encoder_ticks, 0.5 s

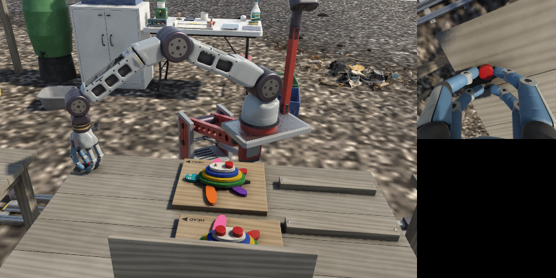R joints 93 57 64 0 58 -134, 262 -720 16, 0 0 -100, 75 66 0, 24, tips 19 -20 146, 18 20 146, -18 13 144, -18 -13 144. Torso joints 355. Camera 1434 -826 752, -77 40 -49, 45 89 2
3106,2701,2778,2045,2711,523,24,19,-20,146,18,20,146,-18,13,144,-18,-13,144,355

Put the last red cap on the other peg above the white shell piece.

3088,2634,2860,2045,2696,601,9,19,-15,145,18,12,144,-18,13,144,-18,-13,144,355
